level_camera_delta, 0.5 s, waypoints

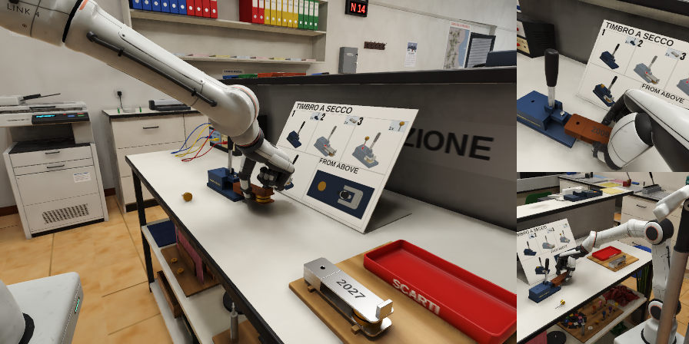R -8 282 733, -21 94 27, 79 0 61, 15, tips 22 42 175, 22 92 177, 9 64 89, -14 60 80, -31 60 72. Base. Camera 323, 0 29 96, 100 1 0

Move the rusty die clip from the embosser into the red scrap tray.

R508462490500500500485t502519495i502482495m500500500r500500499l501499500 B500500500
